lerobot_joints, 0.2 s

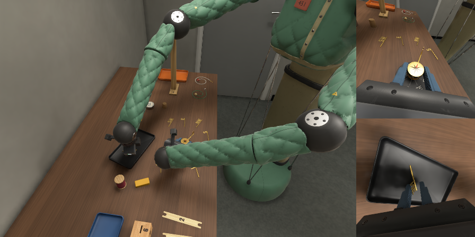R joints 78 9 -125 45 -82 73 -117, 943 -159 23, -14 -32 -94, -39 -85 35, 22. L joints 67 15 -105 59 139 -82 60, 722 -45 49, -74 -46 -49, -53 85 0, 40. Torso joints 885. Camera 1082 464 804, -39 -61 -69, -85 53 0
{"right_j1.pos": 78.1, "right_j2.pos": 9.1, "right_j3.pos": -125.3, "right_j4.pos": 45.3, "right_j5.pos": -82.0, "right_j6.pos": 72.9, "right_j7.pos": -116.5, "right_grip.pos": 20, "left_j1.pos": 66.5, "left_j2.pos": 15.5, "left_j3.pos": -105.1, "left_j4.pos": 58.8, "left_j5.pos": 139.4, "left_j6.pos": -82.5, "left_j7.pos": 59.8, "left_grip.pos": 36, "t1.pos": 884.6}

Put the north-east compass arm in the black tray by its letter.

{"right_j1.pos": 78.4, "right_j2.pos": 9.2, "right_j3.pos": -125.3, "right_j4.pos": 45.5, "right_j5.pos": -82.0, "right_j6.pos": 73.1, "right_j7.pos": -116.4, "right_grip.pos": 20, "left_j1.pos": 66.5, "left_j2.pos": 15.5, "left_j3.pos": -105.2, "left_j4.pos": 58.8, "left_j5.pos": 139.3, "left_j6.pos": -82.5, "left_j7.pos": 59.7, "left_grip.pos": 27, "t1.pos": 884.7}
